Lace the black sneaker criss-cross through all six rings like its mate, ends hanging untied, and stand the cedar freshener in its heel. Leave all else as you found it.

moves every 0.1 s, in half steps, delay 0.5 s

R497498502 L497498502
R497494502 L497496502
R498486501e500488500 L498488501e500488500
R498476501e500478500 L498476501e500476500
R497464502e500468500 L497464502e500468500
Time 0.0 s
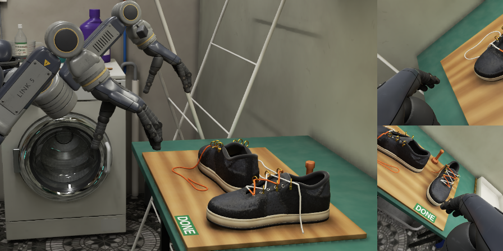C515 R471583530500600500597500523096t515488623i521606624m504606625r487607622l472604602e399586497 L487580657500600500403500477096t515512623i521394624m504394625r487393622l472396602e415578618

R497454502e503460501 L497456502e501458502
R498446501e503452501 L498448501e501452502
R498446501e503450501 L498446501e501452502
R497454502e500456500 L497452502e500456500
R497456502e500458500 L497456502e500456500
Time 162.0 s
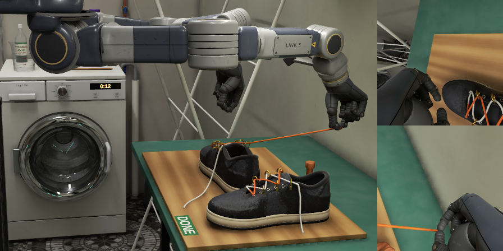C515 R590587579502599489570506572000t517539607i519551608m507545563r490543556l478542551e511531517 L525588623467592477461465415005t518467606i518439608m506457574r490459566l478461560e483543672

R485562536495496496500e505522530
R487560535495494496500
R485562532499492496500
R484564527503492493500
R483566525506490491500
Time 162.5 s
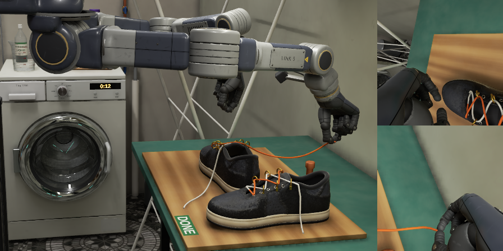C515 R588600586507599486568506573000t517539607i519551608m507545563r490543556l478542551e512536520 L525588623467592477461465415005t518467606i518439608m506457574r490459566l478461560e483543672

R483562521507488493500e494542506
R488536510506492494500
R495510503
hold
hold
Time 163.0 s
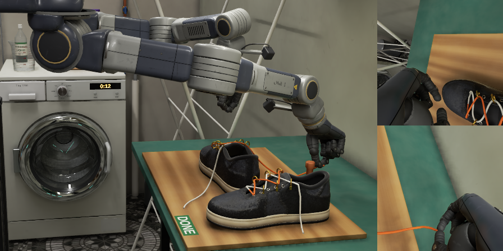C515 R584619595513598487562502578000t517539607i519551608m507545563r490543556l478542551e512546525 L525588623467592477461465415005t518467606i518439608m506457574r490459566l478461560e483543672

hold
hold
R497496499
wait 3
R497498499t501507495i502494495m500500501 Lt499503501i499497500
Rt500497498i500505498m500501503r500500503l501499503 Le502492499
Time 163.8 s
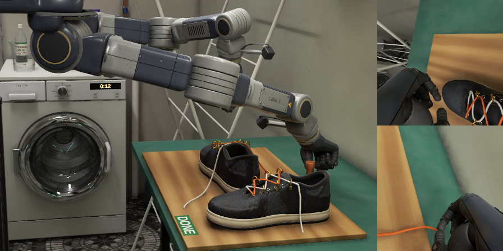C515 R583624596516598490559498580000t517539607i519551608m507545563r490543556l478542551e511549524 L525588623467592477461465415005t518467606i518439608m506457574r490459566l478461560e483543672

R497496499t499487500i497517499m499501507r500498508l501497505 Lt500502500
Rt498484501i495520500m499499510r500499506l500498504
hold
Rt500493501m500499504r500500502l500500502
Rt500497499m500499502
Rr500500502
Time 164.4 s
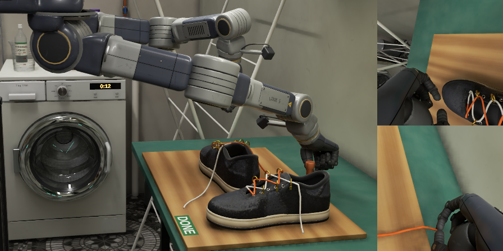C515 R583624596516598490559498580000t518538605i521554607m507545565r490542558l478541553e511549524 L525588623467592477461465415008t517470607i518436608m506457574r490459566l478461560e483542672

R494490499500502500500t500499499r500500502l501500502 L498506494490502507500e499492503
R491474501503504501500 L495518482471506521500e499488506
R487460502503504501500r500499501 L493528476455510527500e494494513
R483454499503506501500l500500501 L492530474448510522500e489520519
R478448493502508503500 L487528477448510508500e476550533
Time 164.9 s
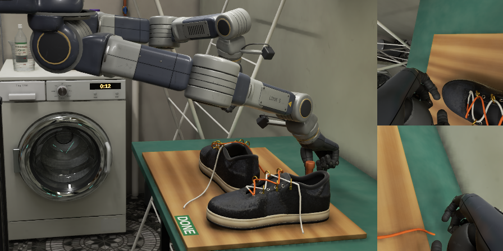C515 R583623596516598490559498580021t517522607i517572608m506543574r490541564l478539557e511549524 L525588623467592477461465415009t518470606i518436608m506457574r490459566l478461560e483542672

R475440483500512507500 L481526482452510489500e459560551
R472442473499514510500 L477516491463512469500
R472454465499512510500 L475502502479512454500e438548562
R479468461499510510500 L476490511495514448500e441536553
R487478463501508509500 L478484514507516445500e449514546
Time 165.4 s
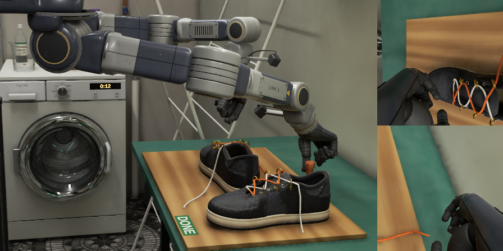C515 R581614596515599492563497578022t517521606i517572608m506543575r490540566l479539559e511541519 L523594616449571452464432436009t518470606i518436608m506457574r490459566l478461560e480545678

R492486467504506507500 L480480518515518447500e457496540
R495494470506504506500 L480478520520520451500e464486536
R498498472505502504500 L480476520524520453500e469482530
R501502473507500503500 L480474520525522455500e470482527
R501504473508500502500 L481474522527522458500e472480526
